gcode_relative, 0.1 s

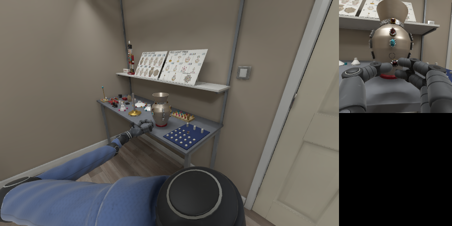R 508 -931 819, -51 -83 23, -85 52 -2, 8, tips 0 -19 159, 15 14 161, -15 9 159. Base. Head -72 22. Camera 85 -94 1285, 28 -88 -39, -95 -31 0

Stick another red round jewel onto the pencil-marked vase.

G91 G1 X-0.1 Y0.2 Z0.3 A0.0 B0.0 C0.0 S0.0
